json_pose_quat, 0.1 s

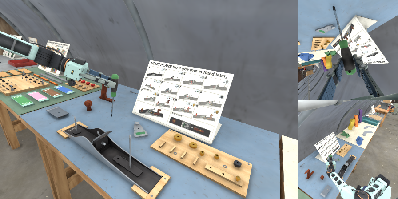R 619 -24 197, 59 -72 -35, 77 63 0, 33. Base. Camera 166 -558 423, 74 53 -41, 60 -80 4
{"arm": {"position": [0.619, -0.024, 0.197], "rotation": [0.515, 0.352, 0.743, -0.243], "gripper": 0.033}, "base": [0.000, 0.000, 0.000]}

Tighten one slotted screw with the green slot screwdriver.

{"arm": {"rotation": [0.517, 0.352, 0.742, -0.241], "gripper": 0.027}}
